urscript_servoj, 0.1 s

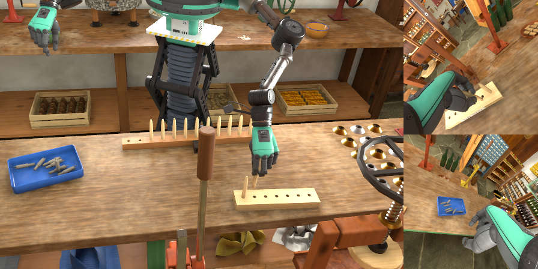R joints 35 57 -21 115 55 -83 25, 491 -276 328, 0 0 -100, 99 14 0, 19, tips 15 23 125, 15 70 125, 6 44 74, -10 41 66, -21 39 59. L joints 42 59 -51 71 44 -49 44, 562 488 123, -1 1 -100, -90 -44 0, 3, tips 16 -40 124, 22 -58 123, 3 -58 122, -10 -40 66, -22 -39 60. Torso joints 386. Base. Camera 1486 614 913, -77 -25 -59, -35 93 6
servoj([0.6176, 1.0000, -0.3697, 2.0040, 0.9602, -1.4419, 0.4400]) # right
rq_move(206) # right
set_thumb([0.015, 0.023, 0.125]) # right
set_index([0.015, 0.070, 0.125]) # right
set_middle([0.006, 0.044, 0.074]) # right
set_ring([-0.010, 0.041, 0.066]) # right
set_little([-0.021, 0.039, 0.059]) # right
servoj([0.7409, 1.0225, -0.8863, 1.2373, 0.7616, -0.8605, 0.7688]) # left
rq_move(246) # left
set_thumb([0.016, -0.040, 0.124]) # left
set_index([0.022, -0.058, 0.123]) # left
set_middle([0.003, -0.058, 0.122]) # left
set_ring([-0.010, -0.040, 0.066]) # left
set_little([-0.022, -0.039, 0.060]) # left
set_torso([0.386])
set_base([0.000, 0.000, 0.0000])

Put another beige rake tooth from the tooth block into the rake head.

servoj([0.6192, 0.9985, -0.3706, 2.0008, 0.9599, -1.4416, 0.4382]) # right
rq_move(207) # right
set_middle([0.006, 0.043, 0.074]) # right
set_ring([-0.010, 0.041, 0.065]) # right
set_little([-0.021, 0.040, 0.059]) # right
servoj([0.6812, 1.0721, -0.8878, 1.4352, 0.7094, -0.9159, 0.8698]) # left
rq_move(255) # left
set_thumb([0.015, -0.050, 0.121]) # left
set_index([0.021, -0.054, 0.122]) # left
set_middle([0.004, -0.053, 0.119]) # left
set_little([-0.021, -0.039, 0.059]) # left
set_base([0.000, 0.000, -0.0002])
